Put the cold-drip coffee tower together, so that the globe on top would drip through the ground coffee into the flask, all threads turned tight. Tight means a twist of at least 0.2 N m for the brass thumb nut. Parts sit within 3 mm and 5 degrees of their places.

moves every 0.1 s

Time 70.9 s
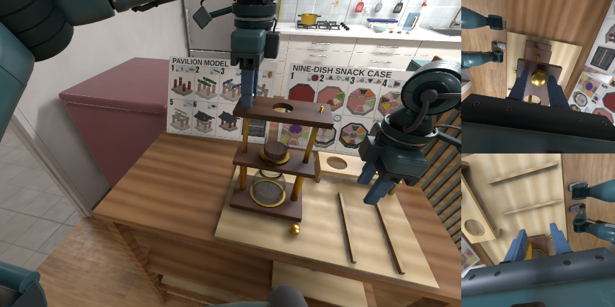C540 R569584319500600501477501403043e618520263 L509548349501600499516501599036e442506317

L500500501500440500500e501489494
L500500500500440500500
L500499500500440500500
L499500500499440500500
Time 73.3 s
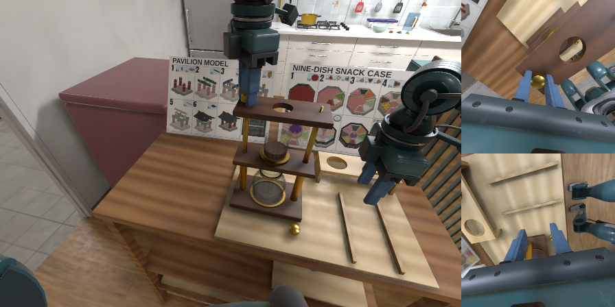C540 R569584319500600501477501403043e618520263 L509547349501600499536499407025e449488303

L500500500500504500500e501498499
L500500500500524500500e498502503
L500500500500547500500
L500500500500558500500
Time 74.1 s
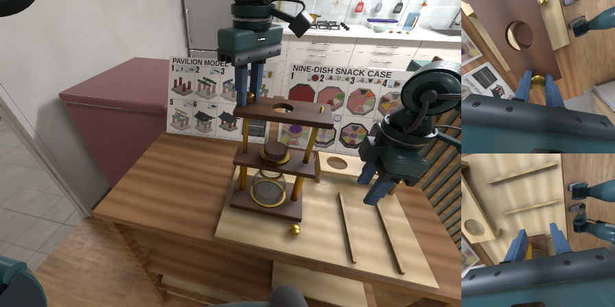C540 R569584319500600501477501403043e619520263 L509548349501600499423500436025e445494309

L501500501501561500500
L502500501501561499500
L502500500500560499500
L502499500500560499500e498509506
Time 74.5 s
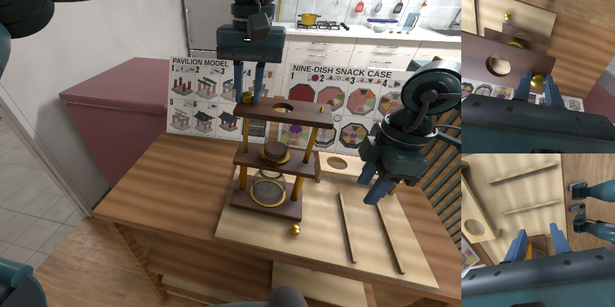C540 R569584319500600501477501403043e619520263 L508548349501600499402501520025e443499313

L503499500500561499500
L503499499500561499500
L503500499500560499500
L502500499500560499500
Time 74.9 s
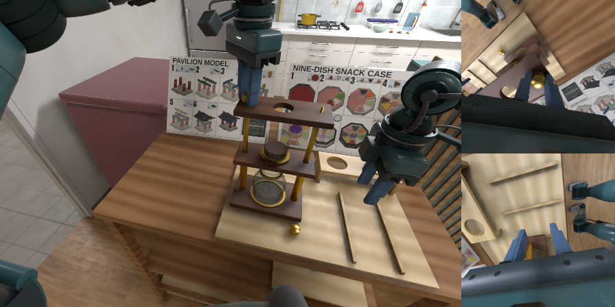C540 R569584319500600501477501403043e619520263 L508548349500600499465501594025e442503315

L503500499500560499500e499507504
L503499499500561499500
L503499499500561499500
L503500499500560499500
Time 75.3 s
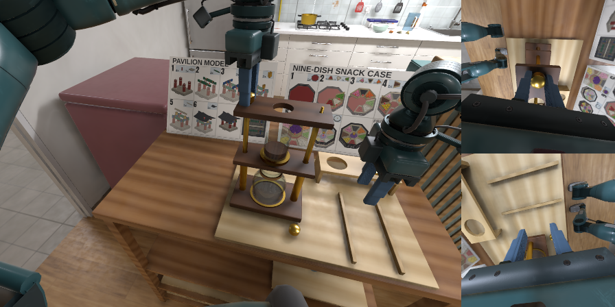C540 R569584319500600501477501403043e619520263 L508548349501600499551501586025e442507317

L503500498501560499500
L503499498501561499500e500505502
L503499498501561499500
L503499498501561499500
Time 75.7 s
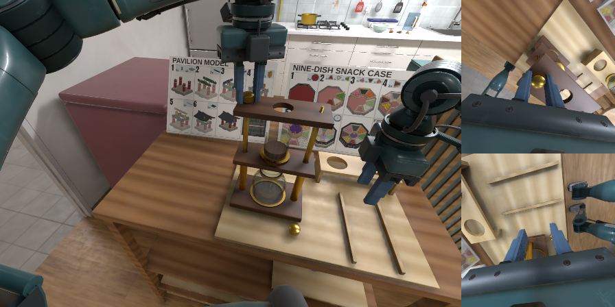C540 R569584319500600501477501403043e618520263 L508548349501600499599499514025e442510318

L503499498500561499500
L503499498500561500500
L503499498500556500500
L503499498500535500500
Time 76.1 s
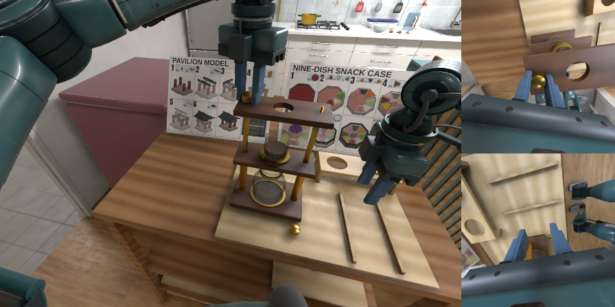C540 R569584319500600501477501403043e619520263 L508548349501600499577499436025e442514320

L502499498500513499512
hold
L502499498500501500500
hold
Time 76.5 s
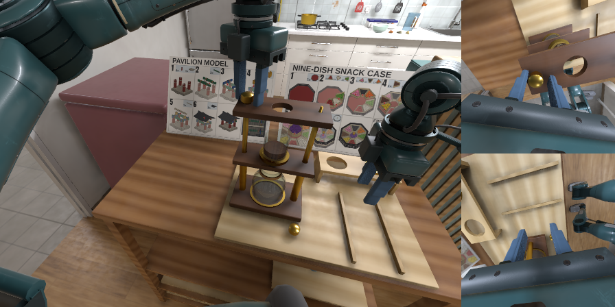C540 R569584319500600501477501403043e618520263 L509548349501600499573498432037e442514320

L500501500500496500500e500496499
L500500500500476500500e499494498
L500500500500455500500
L500500500500446500500
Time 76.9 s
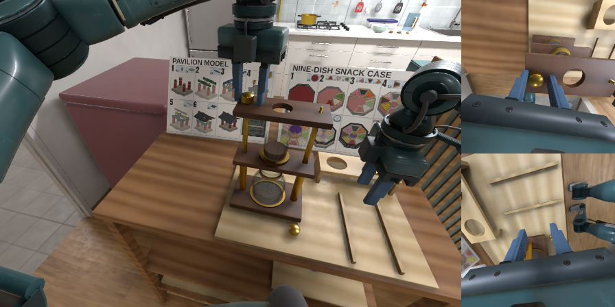C540 R569584319500600501477501403043e618520263 L509548349501600499595499470037e442513320

L500501500499444500500
L500500500499443499500e498491496
L500500500500443500500
L500500500500444500500
